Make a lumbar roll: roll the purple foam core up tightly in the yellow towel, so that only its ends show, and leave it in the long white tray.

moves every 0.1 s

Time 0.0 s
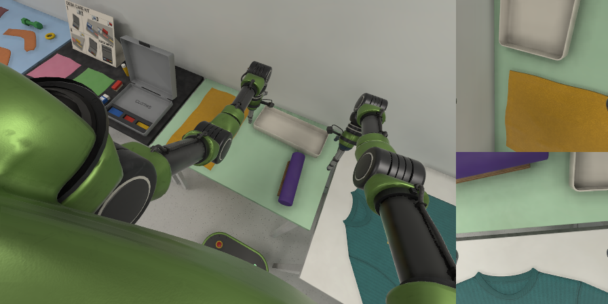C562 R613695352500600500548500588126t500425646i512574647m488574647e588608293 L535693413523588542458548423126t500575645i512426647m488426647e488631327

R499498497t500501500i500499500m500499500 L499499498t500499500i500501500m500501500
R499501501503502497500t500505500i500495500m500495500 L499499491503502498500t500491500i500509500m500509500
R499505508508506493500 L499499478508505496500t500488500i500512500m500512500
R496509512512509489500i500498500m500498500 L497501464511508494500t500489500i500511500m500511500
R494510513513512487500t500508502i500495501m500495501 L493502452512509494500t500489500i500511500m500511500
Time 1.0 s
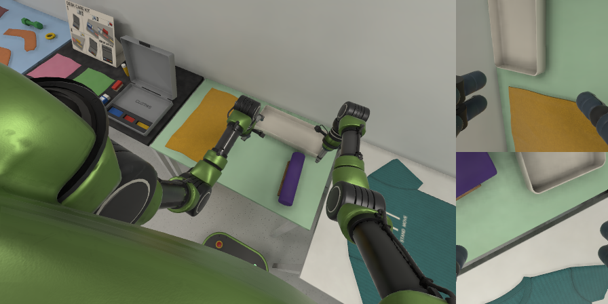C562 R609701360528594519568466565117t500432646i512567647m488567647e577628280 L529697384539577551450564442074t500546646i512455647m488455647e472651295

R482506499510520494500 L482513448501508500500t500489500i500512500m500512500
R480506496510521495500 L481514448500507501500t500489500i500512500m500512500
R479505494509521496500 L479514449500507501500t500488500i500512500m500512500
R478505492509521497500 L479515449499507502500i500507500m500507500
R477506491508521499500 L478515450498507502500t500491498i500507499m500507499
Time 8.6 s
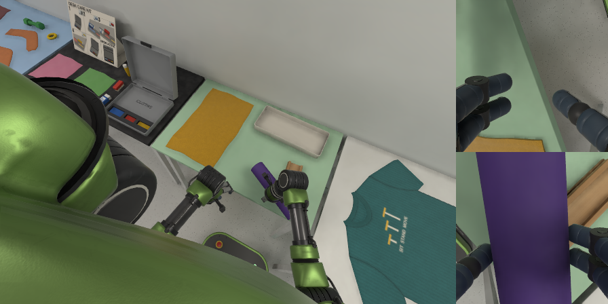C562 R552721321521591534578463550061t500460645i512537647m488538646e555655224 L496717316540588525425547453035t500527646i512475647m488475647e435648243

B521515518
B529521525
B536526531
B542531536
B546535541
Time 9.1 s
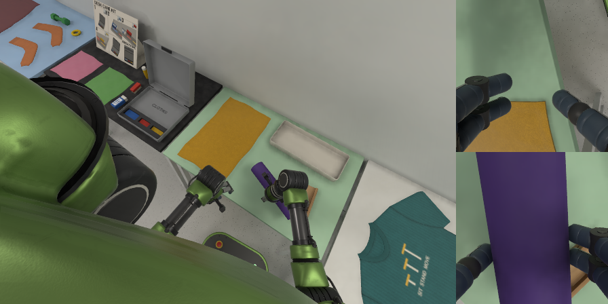C562 R552721320521591534578463550061t500460645i512537647m488538646e555655220 L496717316540588525425547453035t500527646i512475647m488475647e435648240

B550538545
B552540547
B554541548
B554541548
B553540547
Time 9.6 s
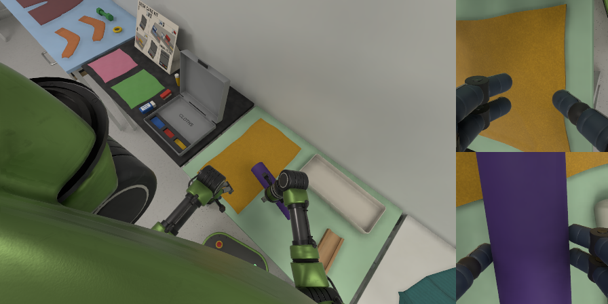C562 R552721320521592534578463550061t500460645i512537647m488538646e555655219 L496718315540588525425547453035t500527646i512475647m488475647e435648239

B550538545
B546535541
B540531536
B534526531
R500498497501500500500 B527520525
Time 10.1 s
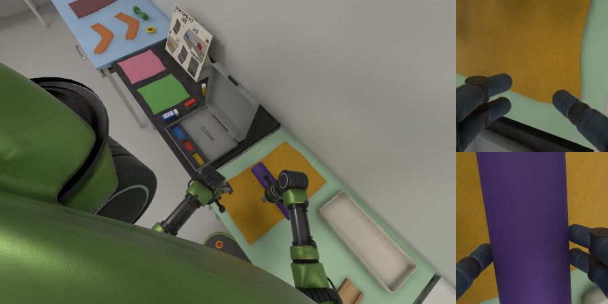C562 R552721319522592534578463550061t500460645i512537647m488538646e556655220 L496718314540588525425547453035t500527646i512475647m488475647e436647239

B520514518
B512508510
hold
R501499497
hold
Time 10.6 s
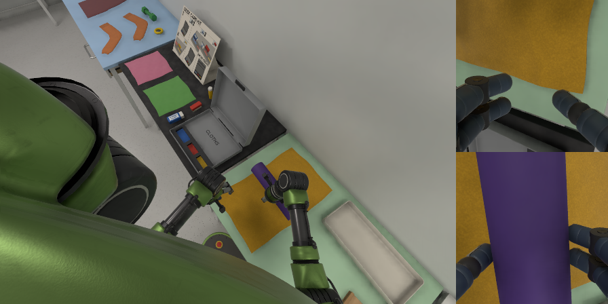C562 R552721320522591535578463550061t500460645i512537647m488538646e555655223 L496717315540588525425547453035t500527646i512475647m488475647e435647242

hold
hold
hold
R487508492499500501500 L500510500498500503500
R475516483499499501500 L500519498496500506500
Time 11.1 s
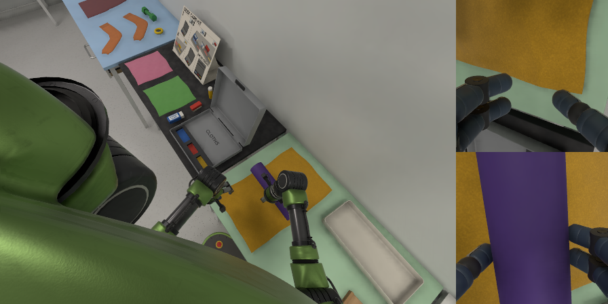C562 R551722319521592534579463550061t500460645i512537647m488538646e555655223 L496719315538589524425545452035t500527646i512475647m488475647e435648242

R468523477499499502500 L500526496495499508500
R469526478499499502500 L500528496495499509500
R474528482 L500529497495499509500
R480528486499499501500 L500529498494499509500
R487527491 L500529498494499509500
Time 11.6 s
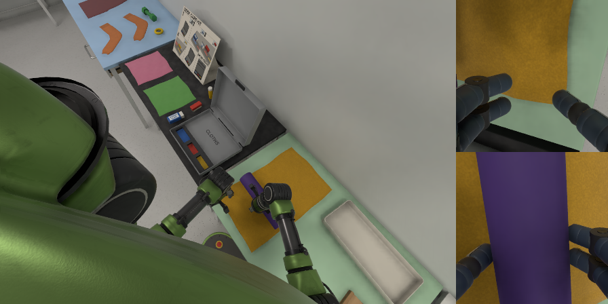C562 R539734312519592533579465551061t500460645i512537647m488538646e555655220 L496731315526595517420532448035t500527646i512475647m488475647e439651251

R493523495 L501527498495499508500
R497516497 L500520498496500506500
hold
hold
hold
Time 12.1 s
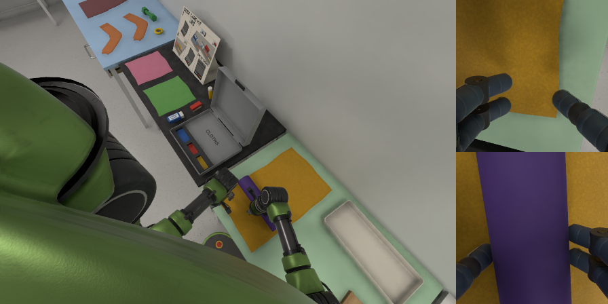C562 R538739311519593533578466552061t500460645i512537647m488538646e555655220 L496738314520597513419524447035t500527646i512475647m488475647e443653256

L500499499
hold
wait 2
L501500500
hold
hold
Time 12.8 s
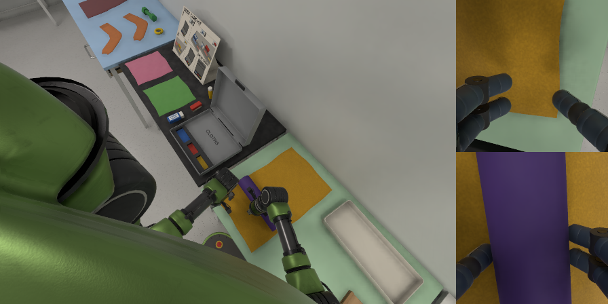C562 R538739311519593533578466552061t500460645i512537647m488538646e555655220 L496738314520597513419524447035t500527646i512475647m488475647e443653256

hold
Rt500513498i500489498m500489498
Rt500504500i500496500m500496500
Rt500499500i500501500m500501500
Rt500498500i500502500m500502500
Rt500497500i500504500m500504500
Rt500496500i500504500m500504500
Rt500492500i500510500m500510500
hold
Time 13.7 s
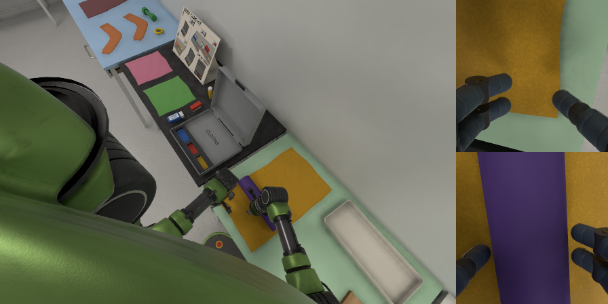C562 R538739311519593533578466552072t500454645i512543647m488543647e555655220 L496738314520597513419524447035t500527646i512475647m488475647e443653256

Rm500506500
hold
R499497499
R498484496500501497500
R496469491500502495500
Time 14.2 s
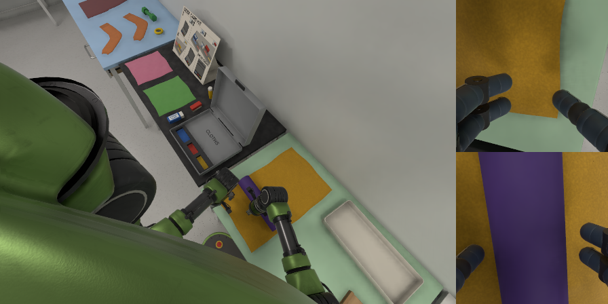C562 R538736310520592533578465551083t500449645i512549647m488549647e555655220 L496738314520597513419524447035t500527646i512475647m488475647e443653256

R494463483499502493500
R492466473497502493500
R489476460495503493500
R485487450494504494500
R482499442493504496500
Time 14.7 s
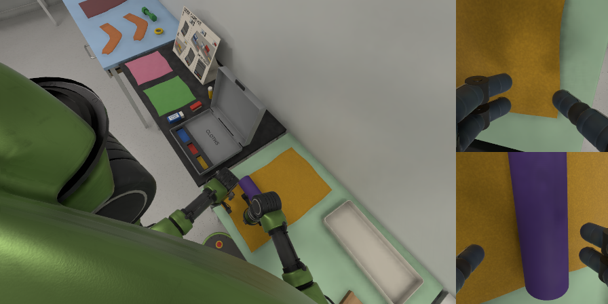C562 R534725296530591527577460550083t500449645i512549647m488549647e558655211 L496738314520597513419524447035t500527646i512475647m488475647e443653256

R479509438492503499500
R476517438492502503500
R475522442493501506500
R482518459495500506500
hold
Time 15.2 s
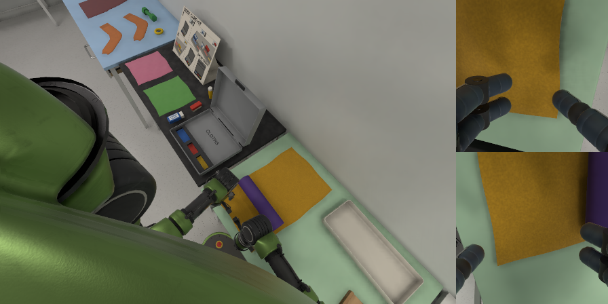C562 R525732274527595517579468552083t500449645i512549647m488549647e566653202 L496738314520597513419524447035t500527646i512475647m488475647e443653256

hold
hold
R499500500
hold
hold
R501508500498500504500t500505500i500496500m500496500 L501506500498500504500
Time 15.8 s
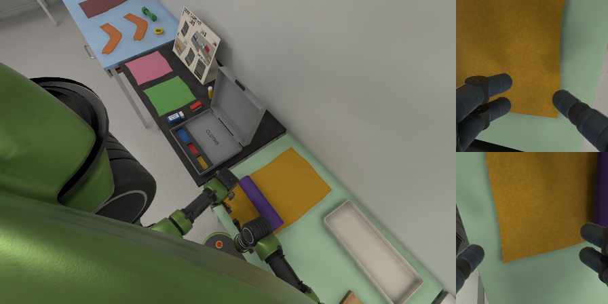C562 R524733273526595517579469552083t500449645i512549647m488549647e566653201 L496738314520597513419524447035t500527646i512475647m488475647e443653256

R502516501495500508500t500513500i500488500m500488500 L503512501496500507500
R503522502493501511500i500488500 L504515502494500509500
R503524502492500511500t500512500i500488500m500488500 L504515502494500509500
R503523501493500510500t500512500i500488500m500488500 L503513501495500507500
R503520501495500509500t500512500i500488500m500488500 L502511501496500505500
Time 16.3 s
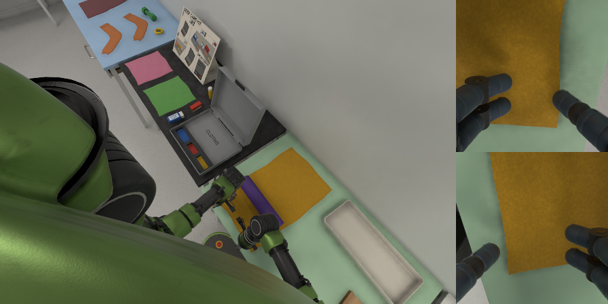C562 R525741273513599508583485554053t500465645i512535647m488535647e561654203 L497743315510599506417511446035t500527646i512475647m488475647e450655264

R502516500496500507500t500503500i500498500m500498500 L501509500498500503500
R501513499497500505500t500508499i500493499m500493499 L500508499498500503500
R500511499498500504500t500502500i500498500m500498500 L500508499
R500510500498500503500t500508499i500493499m500493499 L500508499499500502500
R500507500t500500501i500498500m500498500
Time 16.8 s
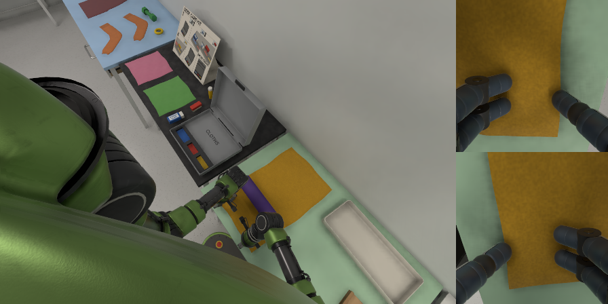C562 R525747274505600503583494555035t500474645i512526646m488526646e559654206 L497747315505600503416506445034t500526645i512475647m488475647e453655267

R500504500i500499500m500499500 Lt500501500
Rt500497501
Rt500496501 L500505500500500500500
Lt500502501
Rt500495502i500500501
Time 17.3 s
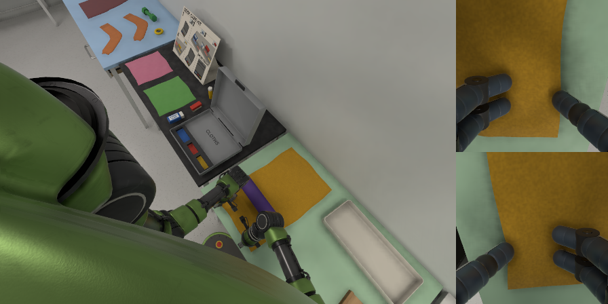C562 R525747274504600503584495555033t500476645i512525646m488525646e559655207 L497747315504600503416505446034t500526645i512475647m488474647e454655268

L499504499
R501503499t500503501i500496501m500496501 L500504500t500497501i500505500m500505500
R502504500t500504500i500495500m500496500 L501504500
R503504501i500494500m500495500 L502504501t500497501m500505500
R504504501t500505500i500494500m500494500 L503504502t500496501i500505500m500505500
R505504501i500494500 L504504502t500496500i500505500m500505500
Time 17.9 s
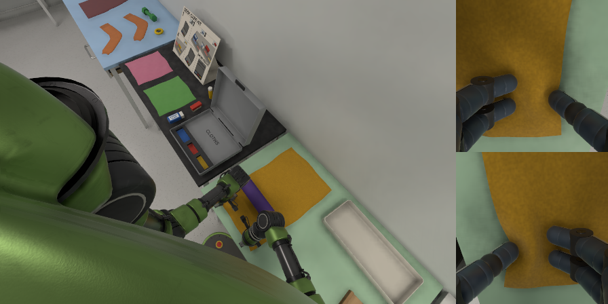C562 R526747275504600503584495555023t500481645i512520647m488521647e559655207 L498747316504600503416505446025t500522645i512480647m488480647e454655269

R505503501t500504501i500495500m500495500 L504504503t500496500i500505500m500505500
R504504501t500504500i500495500m500495500 L504504502t500496500i500505500m500505500
R504504501t500504500i500495500m500495500 L503504502i500504500m500504500
R504504501t500504500i500495500m500496500 L503504502t500497501i500504501m500504501
R504503501t500504500i500496500m500496500 L503504502t500497501i500504501m500504501
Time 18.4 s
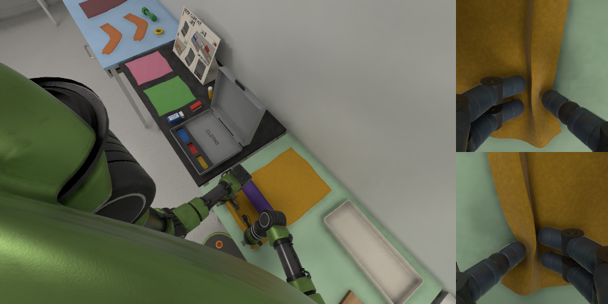C562 R528747276504600503584495555010t500487645i512513646m488514646e558655208 L500747317504600503416505446012t500517645i512487646m488487646e456655270

R504503501t500504501i500496501m500496501 L503504502t500497501i500504501m500504501
Rt500504501i500496501 Lt500496500i500504500m500504500
R499499498501500498500t500504501i500496501m500497501 L498501499501500498500t500496500i500504500m500505500
R495493495503500495500t500501500i500495500m500496500 L494494496503500495500t500496500i500504500
R489488492504500493500t500500499i500494500m500495500 L488488492504500493500t500496500i500504500m500505500
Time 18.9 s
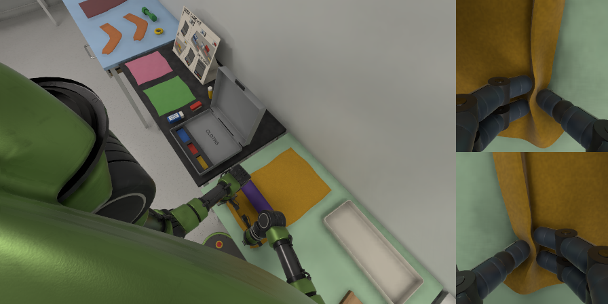C562 R527746275507600505583491555003t500489646i512509647m488510647e558654206 L499746316507600505416509446003t500512645i512492647m488492647e454655268

R485485489504500493500i500493499m500494499 L484485489505500493500t500496500i500505500m500506500
R480486486504500494500i500493499m500494499 L480485486504500494500t500495500i500506500m500506500
R477490484503500496500i500493499m500493499 L477489484503500496500t500494499m500507499
R475493482502500497500 L474493483502500497500t500497499i500503499m500504498
R474495482t500503499i500497499m500498499 L473496482502500498500t500488495i500510496m500511495
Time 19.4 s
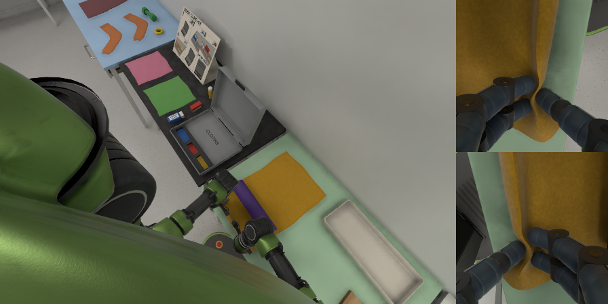C562 R519741270515598509582482554002t500486646i512505648m488505648e564654203 L491741311515599509417517446000t500511647i512494648m488494648e444653257

R473496482501500499500t500512495i500491495m500492496 L473496482t500480490i500516492m500517492
R473496482501500499500t500520491i500485492m500487493 L473496482501500498500t500476487i500519490m500521490
R473497481501500499500t500524488i500481490m500483491 L473496482501500498500
R473497481501500499500 L472497481
R477497484 L478497484502500499500m500519490
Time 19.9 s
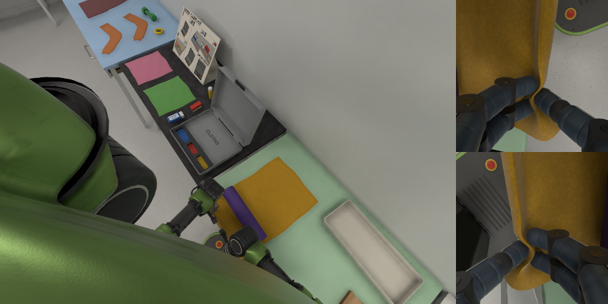C562 R508740262518598511582479554000t500488646i512504647m488505647e568654205 L480740303517598510418520446000t500510646i512496647m488496648e437649245

R486498490 L486498490
R494499496500500500500
hold
hold
hold
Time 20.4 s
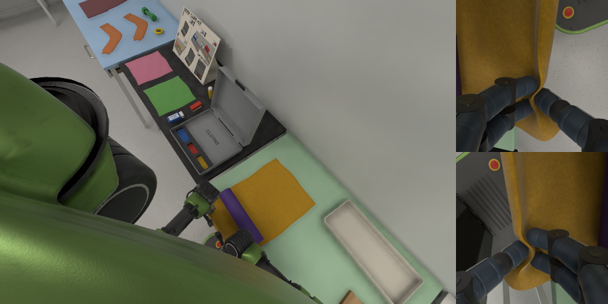C562 R505739261518598511582479554000t500489645i512504647m488505647e568654207 L477739302517598512418521447000t500510646i512496647m488496648e435647241

hold
R500500499
L499501500
hold
hold
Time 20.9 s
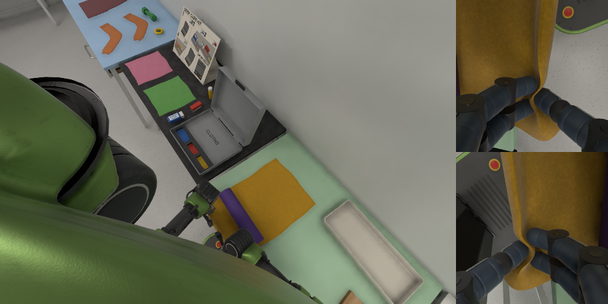C562 R505739261518598511582479554000t500489645i512504647m488505647e568654207 L477740302517598512418521447000t500510646i512496647m488496648e435647241

hold
R506484503504500494500 L507484505503500494500
R513469508507500489500 L514468510507500489500
R521460513509500486500 L523460515509500486500
R527462516509500487500 L529462518509500487500
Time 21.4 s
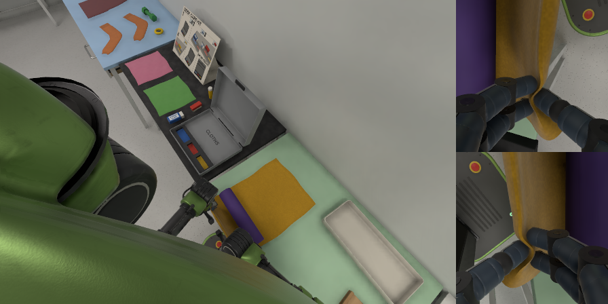C562 R510730264528594518579466552000t500489645i512504647m488505647e570653206 L482730305528594518421534449000t500510646i512496647m488496648e434645237

R533470520507500489500 L535470522507500489500
R537479524505500491500 L539479526506500491500
R539489525504500493500 L540489527504500494500
R538497525 L540497526
R536504522 L537504524
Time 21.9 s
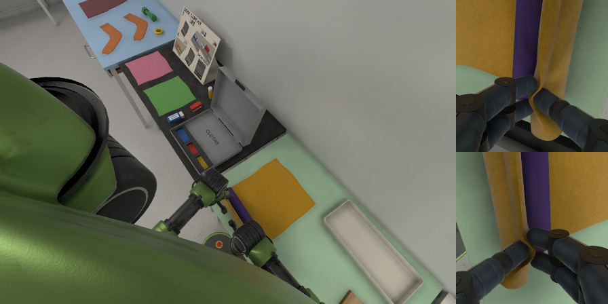C562 R525723274537590524575456549000t500489645i512504647m488505647e570653202 L498723316537589525425545451000t500510646i512496647m488496648e435648245

R533508521 L534508522
R530511518500500500500 L531510520
R527512516499500501500 L528511518499500501500
R525512515 L526511517499500502500
R522512513499500502500 L523511515499500502500
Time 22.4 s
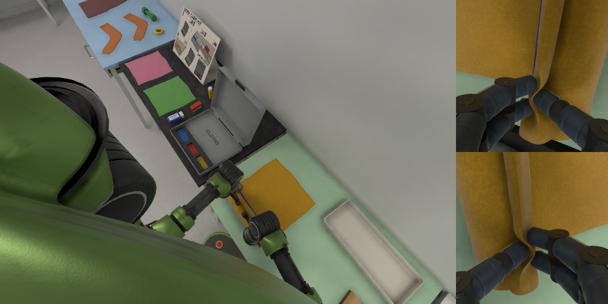C562 R537727281536590524575457550000t500489645i512504647m488505647e564653200 L511728324536590524425543451000t500510646i512496647m488496648e444653257

R515508509 L516508510
R508505504
hold
L499502500
hold
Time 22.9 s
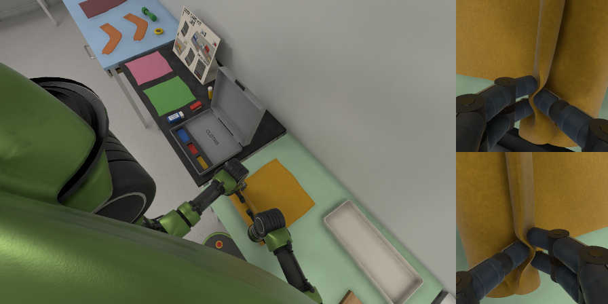C562 R540729283535591523576458549000t500489645i512504647m488505647e562653200 L514729326536590524424543451000t500509646i512496647m488496648e448654262

hold
R502501501 L501501501
R504501503t500517491i500486492m500488493 L504501503t500482491i500513493m500515492
R507499504t500505497i500500497m500501498 L506500504t500496496i500500497m500501496
R508497505500500499500t500493500i500513499m500513500 L507497505500500499500t500509499i500487499m500487498
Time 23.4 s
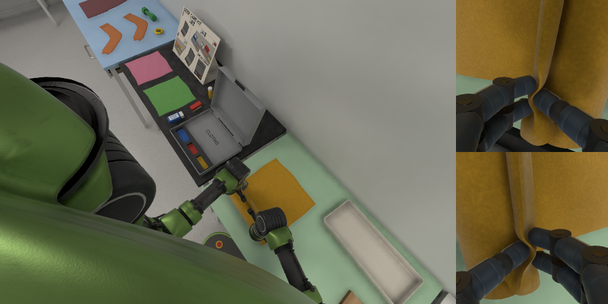C562 R541728284535591523576458550000t500489644i512507647m488507646e562653200 L515729327536590523424543451000t500510645i512494646m488494647e448654263

R507490504506501497500t500489501i500515500m500515500 L506490504502500495500t500512500i500484500m500485499
R505484503513501495500t500487501i500515500m500515500 L505483503504500489500t500514501i500484500m500484500
R501482501518501493500t500493500i500509500m500508500 L501480499506499485500t500509501i500491500m500491500
R497483499520502493500t500498500i500503500m500503500 L497481495507499482500t500503500i500497500m500497500
R491488499521502493500 L491485490507499482500t500499500
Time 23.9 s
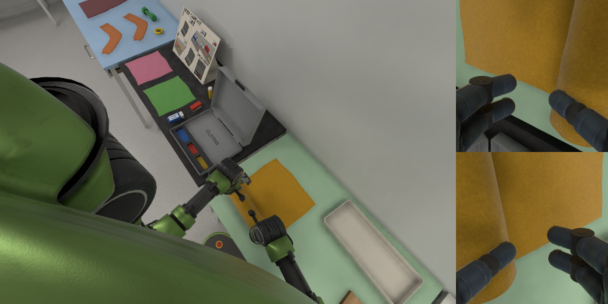C562 R543722286543581539573443538027t500478645i512521646m488521646e566651194 L517722328550581529433558453028t500523645i512478646m488478646e445653257

R487492498521503493500m500499500 L487490486507499482500i500501500
R483497498521503494500i500499500 L484493483507499482500i500501500
R482501498520503495500 L483496482507499482500
R484506497520503496500 L483498483507498484500
R487510496520503497500 L483500484505498486500
